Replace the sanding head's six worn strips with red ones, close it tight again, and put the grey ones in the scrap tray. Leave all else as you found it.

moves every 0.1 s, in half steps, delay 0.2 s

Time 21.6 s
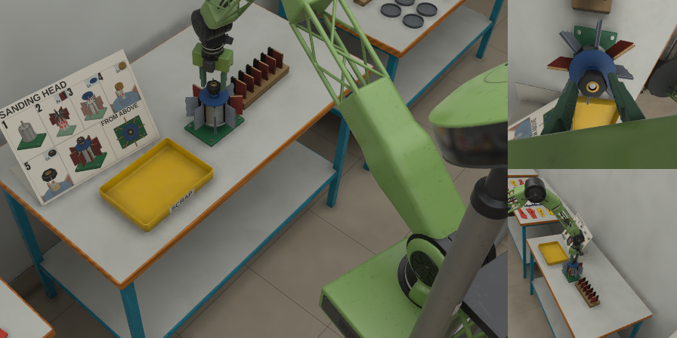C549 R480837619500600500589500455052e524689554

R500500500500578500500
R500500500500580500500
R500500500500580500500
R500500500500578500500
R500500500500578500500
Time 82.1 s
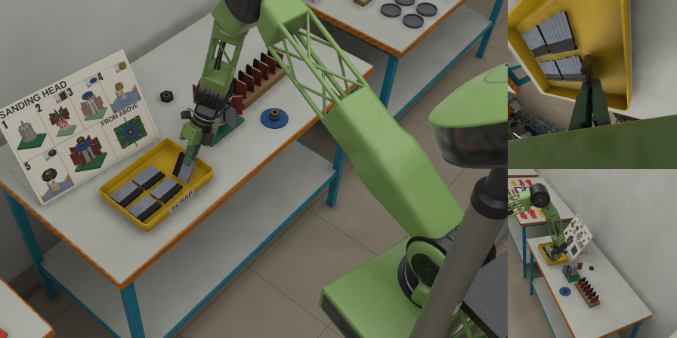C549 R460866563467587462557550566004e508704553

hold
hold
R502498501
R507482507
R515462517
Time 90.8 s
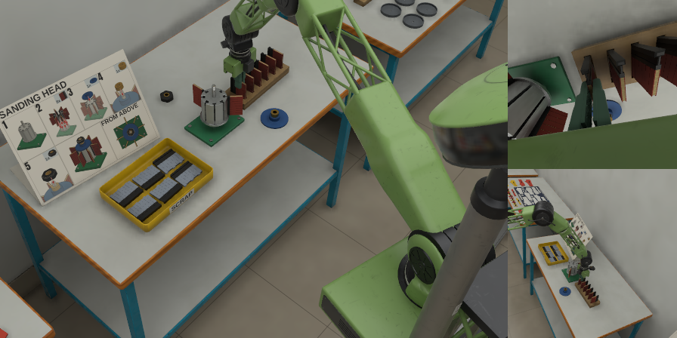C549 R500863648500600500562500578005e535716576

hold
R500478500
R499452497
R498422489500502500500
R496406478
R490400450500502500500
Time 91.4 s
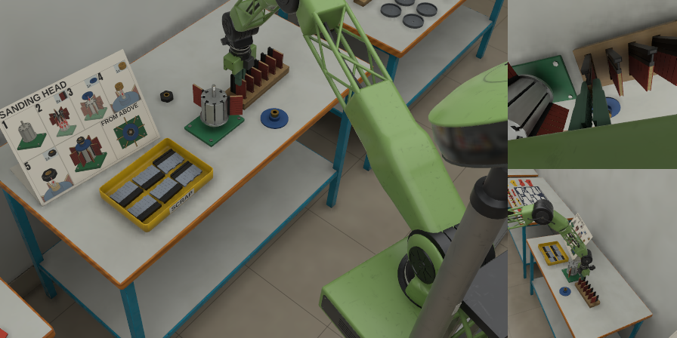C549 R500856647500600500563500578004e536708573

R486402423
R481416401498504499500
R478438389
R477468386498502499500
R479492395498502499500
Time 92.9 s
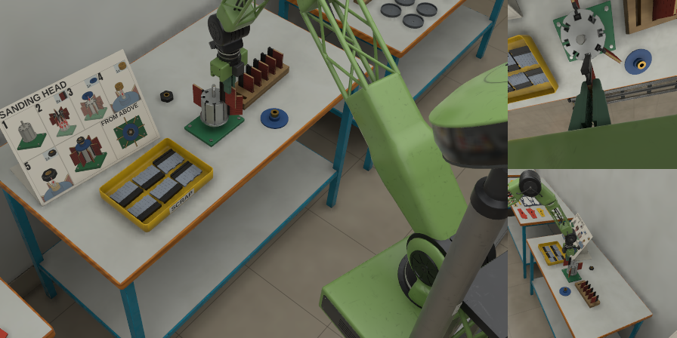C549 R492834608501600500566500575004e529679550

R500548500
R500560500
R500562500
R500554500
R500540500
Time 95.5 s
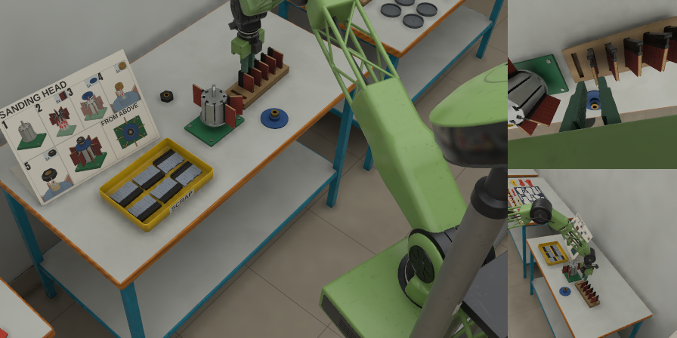C549 R506852656500600500562500578020e542711577

hold
hold
R500524500
R498548499
R498556499
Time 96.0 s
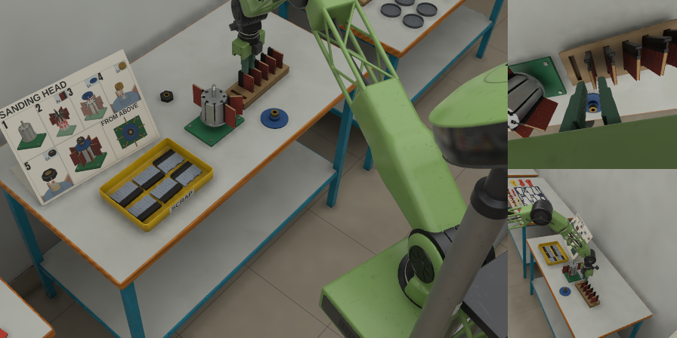C549 R506852656500600500562500578020e541713578

R500542500
R502524501
hold
hold
R498498499500500500480
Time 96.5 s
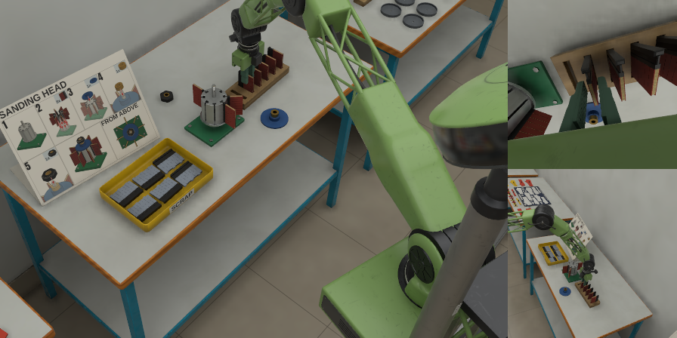C549 R506864656500600500562500578020e540719580

hold
R500500500
hold
hold
hold
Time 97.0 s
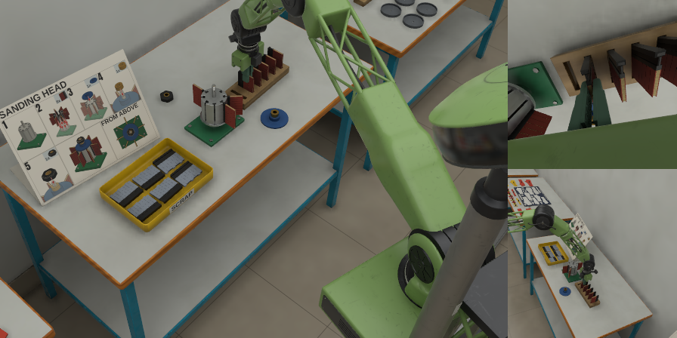C549 R506863655500600500562500578005e540719580

hold
hold
R500478500
R500454500500496500500
R499430497500476500500
R498420496500454500500
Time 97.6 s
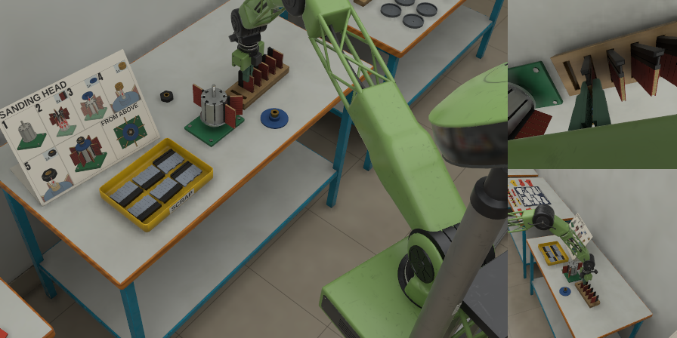C549 R506860656500600500562500578004e541716579

R494410491500436500500
R491408484500424500500
R483410475498420499500
R477416463498418499500
R464436442500414500500
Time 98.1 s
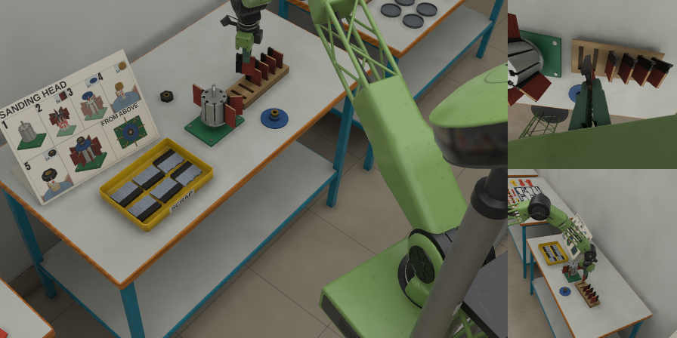C549 R504837653500600501513499599004e542698571

R455462427500414500500
R453498426498418499500
R457526435498428499500
R470540454500450500500
R484536473500472500500
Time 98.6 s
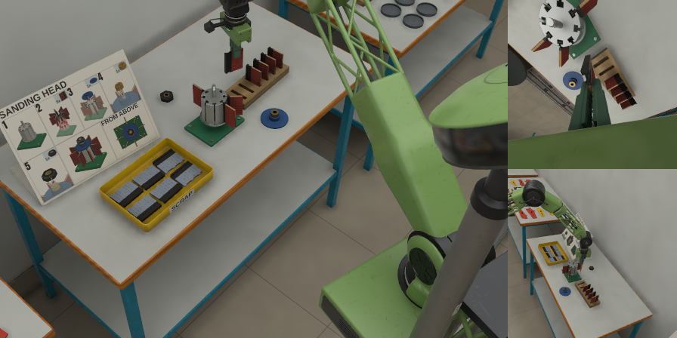C549 R493827636500600500439500579004e534687560

R495522489
R498510499499498502500
R500500500
R500498500500500500500
hold
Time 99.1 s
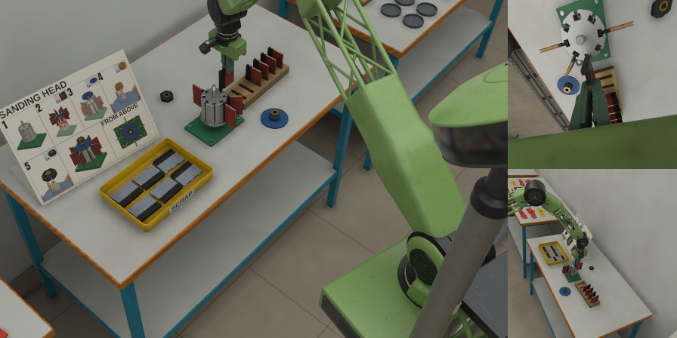C549 R490833631500600500425500566004e532689560

hold
R502506501
R500516500
R500524500
R500532500
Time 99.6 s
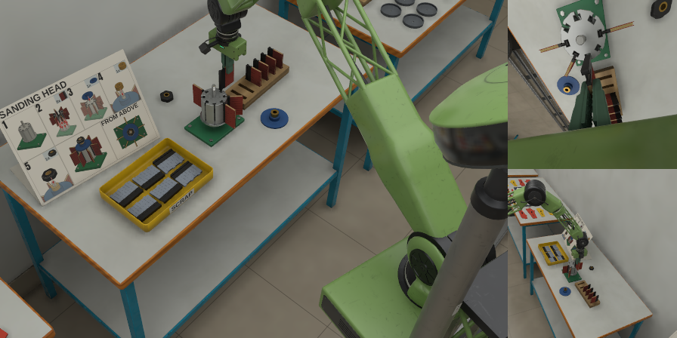C549 R490834631500600500425500566004e532690560

R500546500
R500560500
R500562500
R500554500
R500540500
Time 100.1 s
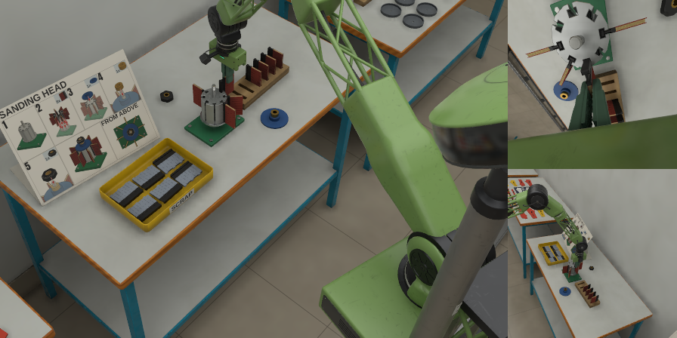C549 R490846631500600500425500566004e529698564

R500524500500500500511
R500512500
R500504500
hold
hold
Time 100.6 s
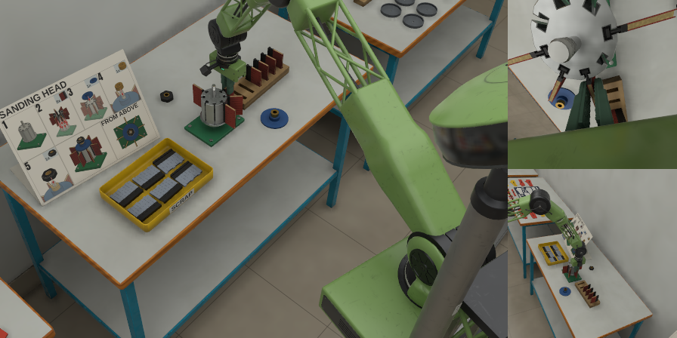C549 R490854631500600500425500566017e528703566

hold
R500476500
R500450500500504500500
R504430505500520500500
R510428514500540500500
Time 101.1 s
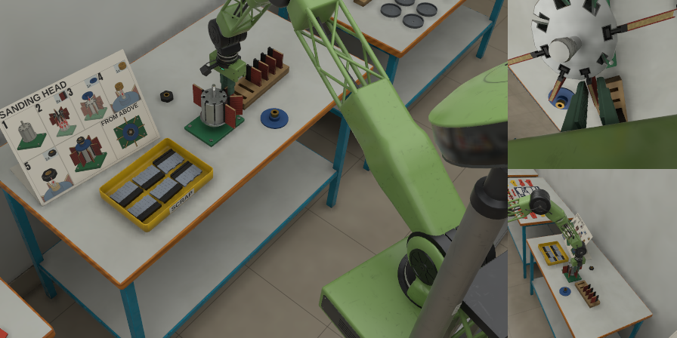C549 R490851631500600500425500566017e529699565

R524434535500562500500
R539448557500578500503
R548478575500586500500
R552508580500588500500
R552530578500588500500
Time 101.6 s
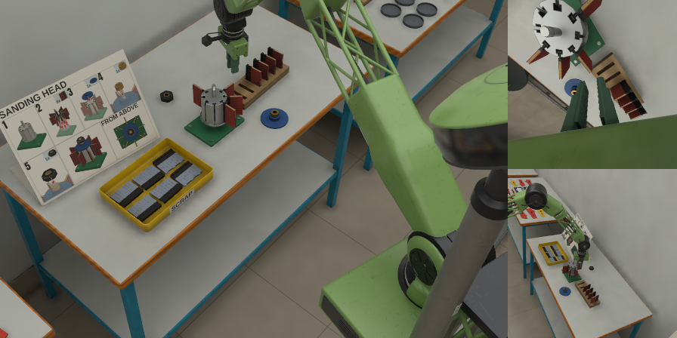C549 R497834640500600500469500595019e538694566

R550542574500586500500
R542552564500580500500
R535556552500572500500
R521552533503550499500
R512542518503528499500
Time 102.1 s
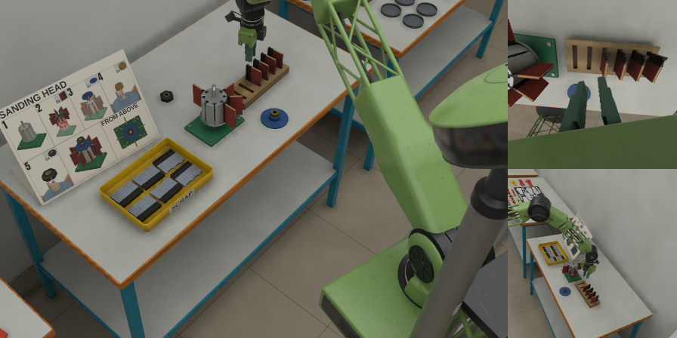C549 R510844660500600499547501588020e546710578

R504526505
R502510501500502500500
hold
hold
hold
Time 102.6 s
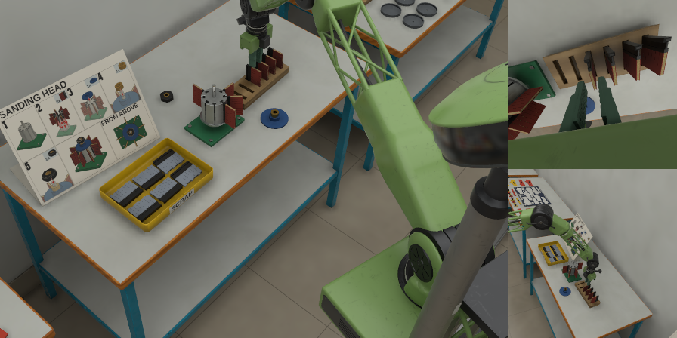C549 R512852663500600500563500578020e546715581

R500524500
R500548500
R500558500
R500544500
R500522500
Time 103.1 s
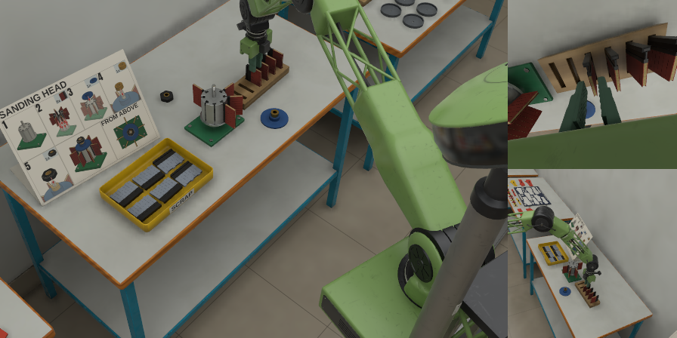C549 R512860663500600500563500578020e545721583

R500510500
hold
R500498500500500500480
hold
hold
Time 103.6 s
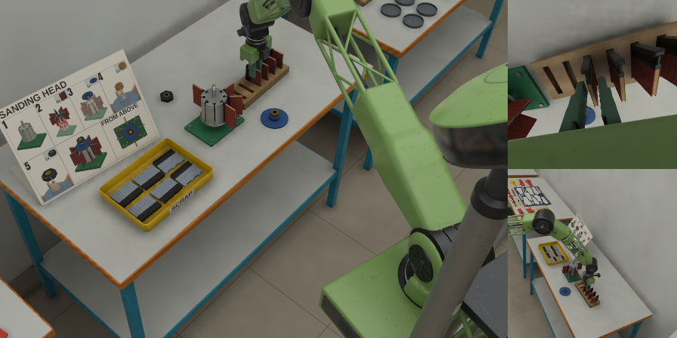C549 R512863663500600500562500578019e545723584

hold
hold
hold
hold
hold
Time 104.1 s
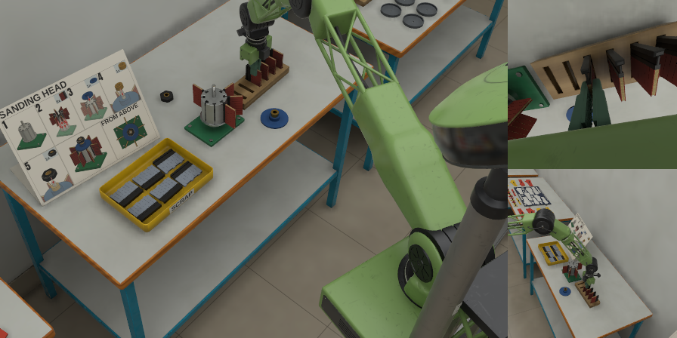C549 R512863663500600500562500578004e545723584

R500478500
R500452500500496500500
R497434498500474500500
R493432496500450500500
R488432489500432500500
R482432483500420500500
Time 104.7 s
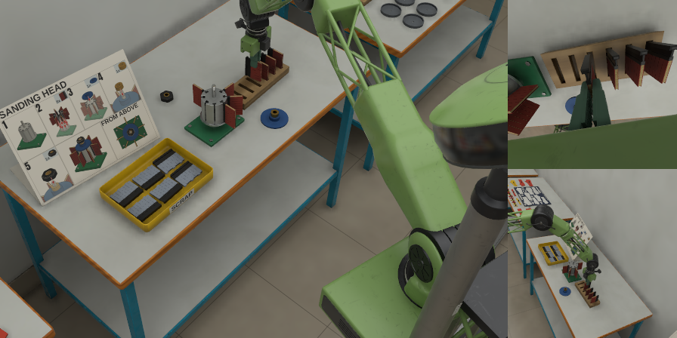C549 R512851663500600500546500589004e546714580

R472436477500414500500
R466442472500414500500
R459452463498412499500
R453458459498412499500
R448468456500412500500
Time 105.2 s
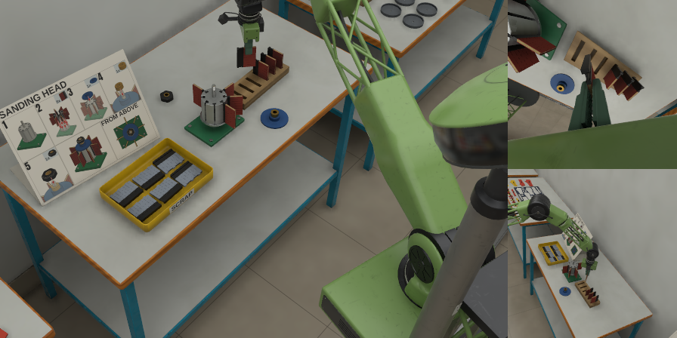C549 R504834656500600500468500595004e542701572

R444474454500410500500
R442486450500410500500
R441494451498410499500
R446502452498414499500
R448510456499422502500
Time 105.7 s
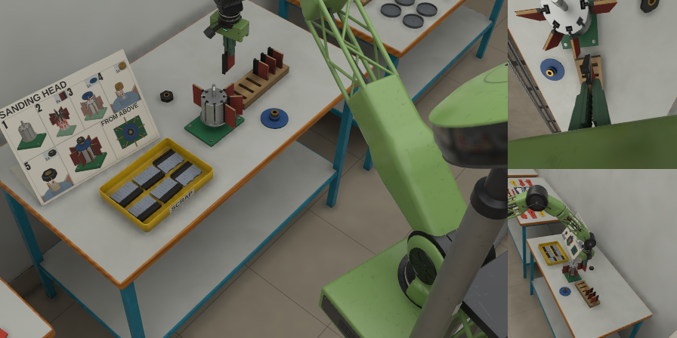C549 R488828643500600500408500538004e533694564

R460520466499444502500
R472526477500468500500
R486518488500486500500
hold
hold
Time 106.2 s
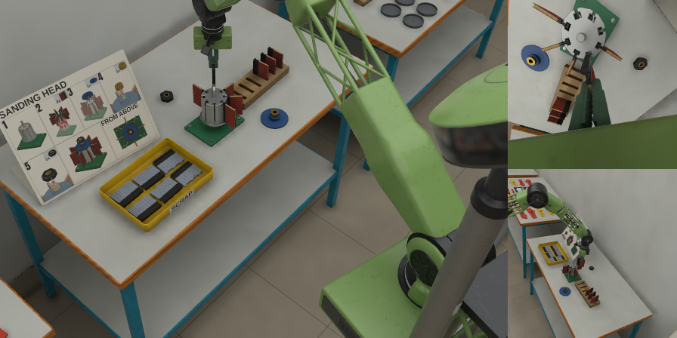C549 R478833635500600500400500494004e526695560

hold
R500508500
R500516500
R500526500
R500534500
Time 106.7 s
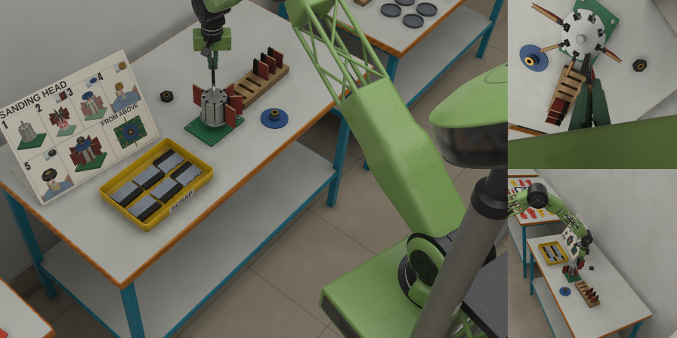C549 R479834635500600500400500494004e526696561

R500548500
R500560500
R500560500
R500554500
R500540500
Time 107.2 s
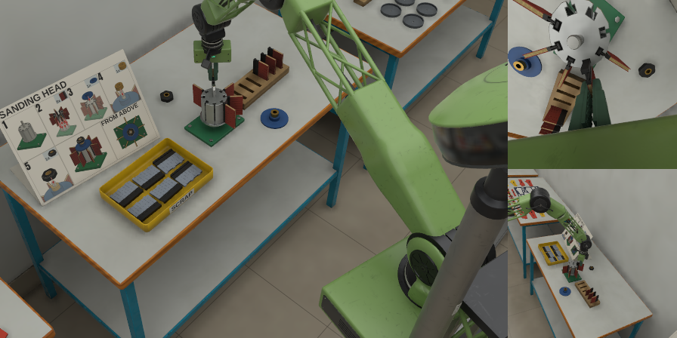C549 R479848635500600500400500494004e523705564

R500526500500500500511
R500510500
hold
hold
hold
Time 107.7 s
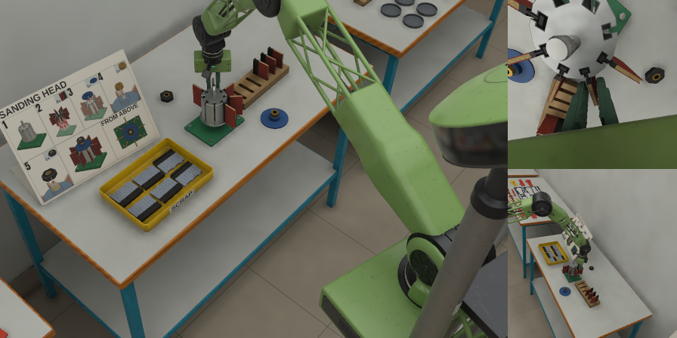C549 R479854635500600500400500494017e522709566

hold
R500480500
R502456501500498500500
R510438507500492500500
R521436519500484500500
R546450543500470500500
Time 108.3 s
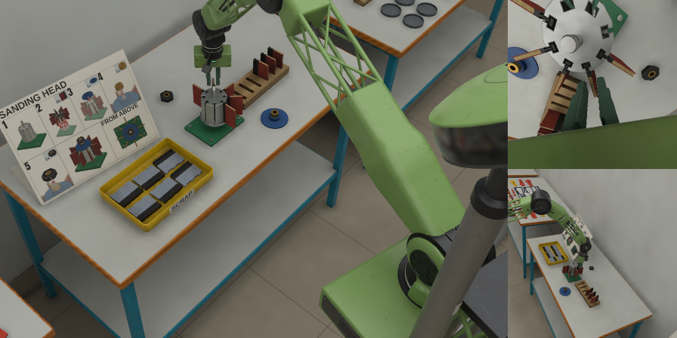C549 R479846635500600500400500491017e524703564

R569470563500458500503
R582494576500452500500
R586508581500450500500
R588522580500448500500
R585532578500450500500
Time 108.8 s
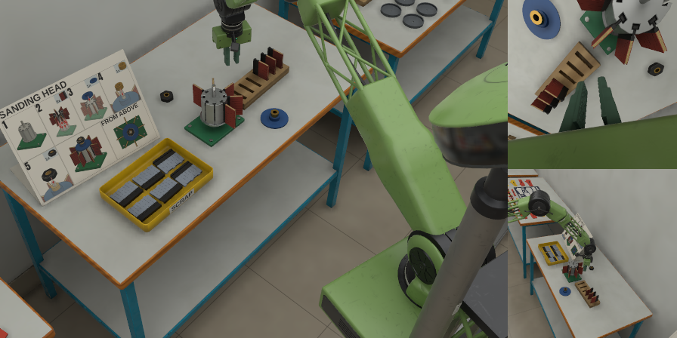C549 R498839652500600500411500454020e538703572

R577540572500452500500
R566542563501458498500
R548540544503472499500
R525530524502488501500
R511518509500496500500
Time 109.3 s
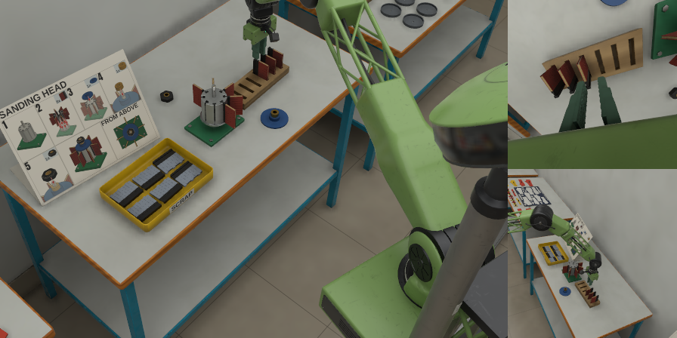C549 R517849670500600500436500423020e550717583

R502510504
hold
hold
hold
R500524500
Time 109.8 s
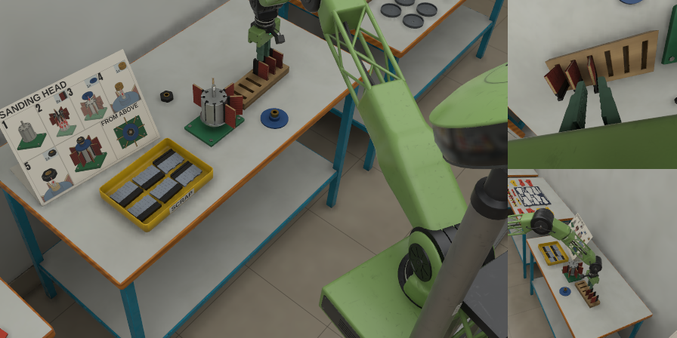C549 R519852671500600500438500422020e551719585

R500548500
R500556500
R500544500
R500522500
R500510500
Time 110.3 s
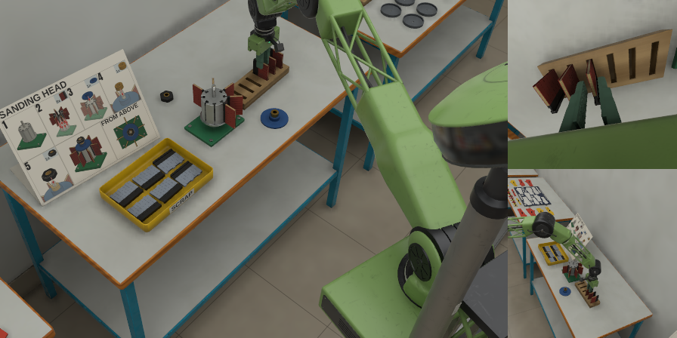C549 R519862671500600500437500422020e550727587

hold
R500500500500500500480
hold
hold
hold
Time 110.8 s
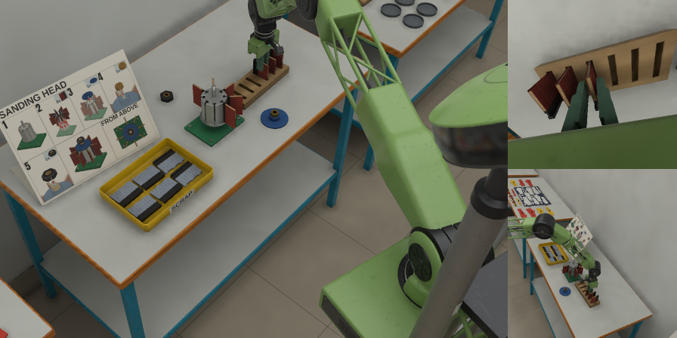C549 R519863671500600500437500422005e550728587

hold
hold
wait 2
R500478500
R498452496500502500500
R488428482500512500500
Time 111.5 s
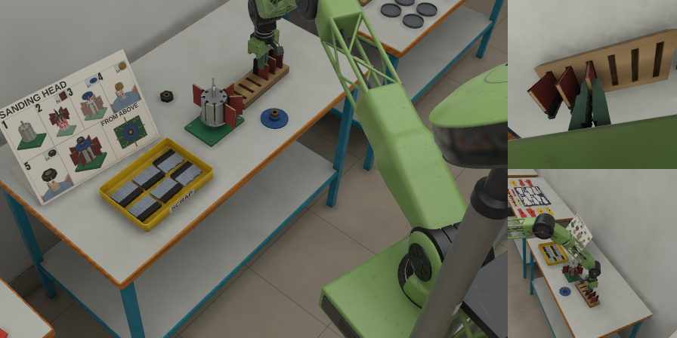C549 R519863671500600500437500422004e550726587

R474418466500522500500
R459408446500538500500
R449402432500552500500
R443404424498558499500
R440410420498558499500
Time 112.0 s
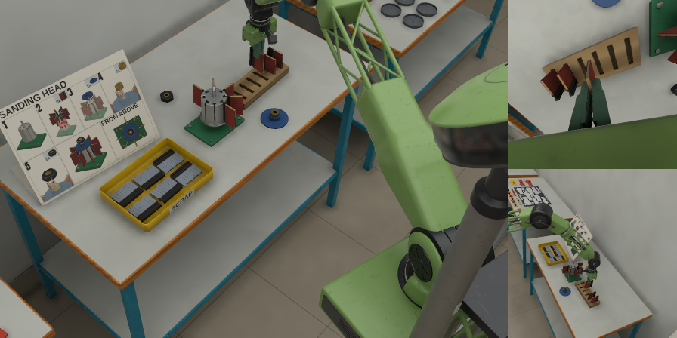C549 R512842662500600501421500438004e546704576

R437416417500558500500
R435420414500558500500
R430428410497558501500
R428436406497560501500
R425452403500560500500
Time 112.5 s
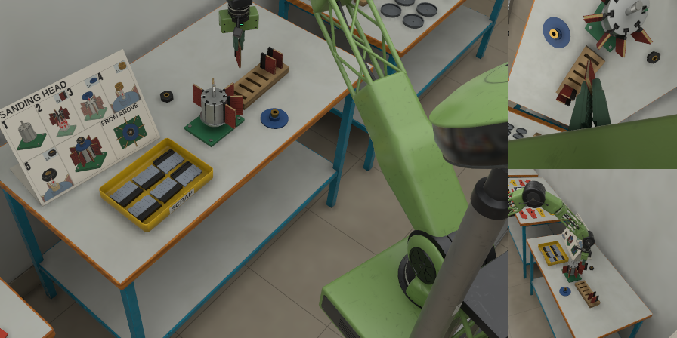C549 R494818640500600501401500489004e537682557

R423472399500558500500
R428510406499556502500
R439548419497554501500
R457584442498550499500
R473602465500544500500
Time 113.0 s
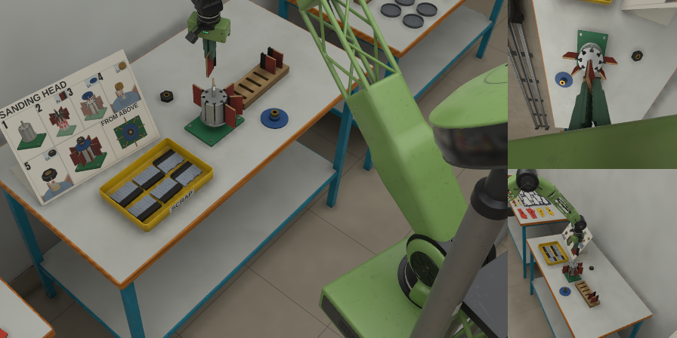C549 R474812613500600501410500543004e524674543

R488586485500528500500
R496556495499512502500
R499526497
R500510500
hold
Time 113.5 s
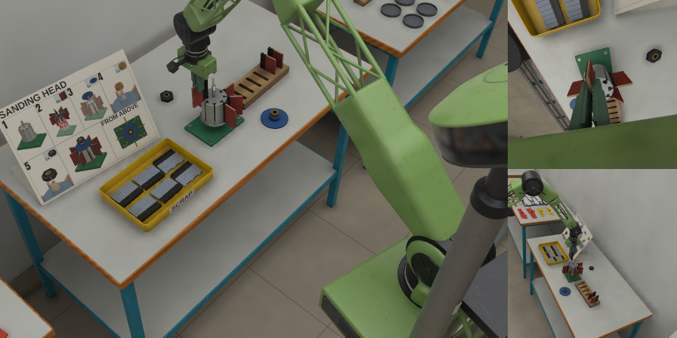C549 R469833607500600500425500566004e517684546

hold
R502506501
R502514501
R502524501
R502532501
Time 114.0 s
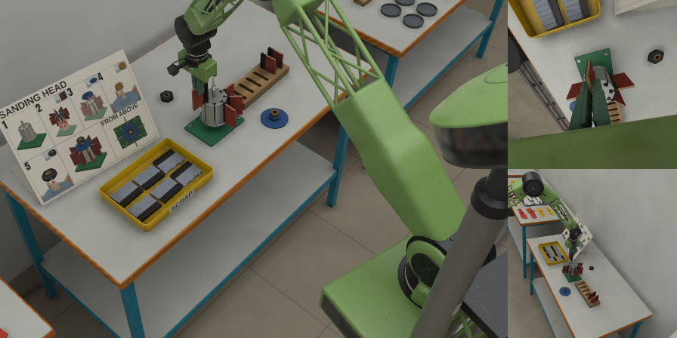C549 R469835607500600500425500566004e517685547

R500546500
R500560500
R500562500
R500554500
R500540500
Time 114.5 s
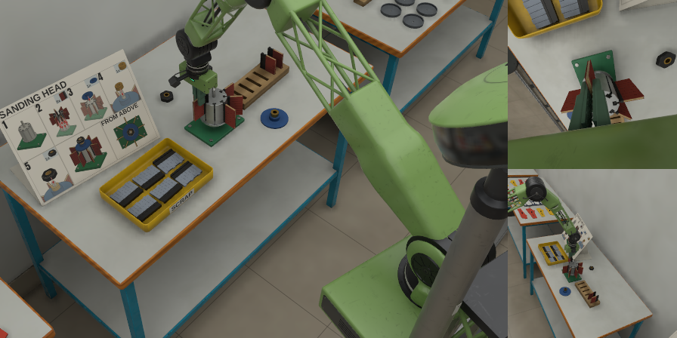C549 R469848607500600499425500566004e514694551

R500524500502500501511
R500510500
hold
hold
hold
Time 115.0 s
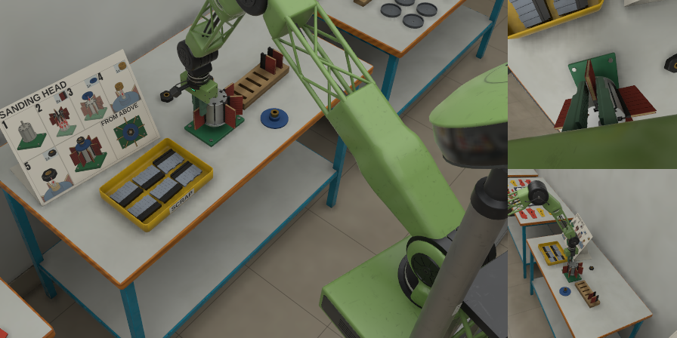C549 R469854607499600500425499566017e512698553

hold
R500476500
R503448502498502499500
R511420512500514500500
R522410532500528500500
R545422559500544500500
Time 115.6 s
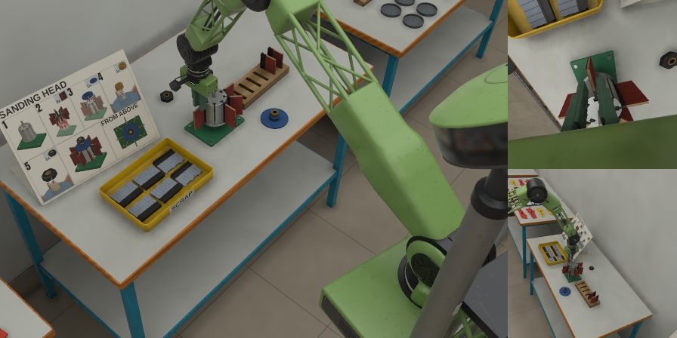C549 R470844608500600500428500569017e515691550

R565446586500556500500
R577476601498560499500
R580494604500562500503
R582510605500562500500
R581520606501562498500
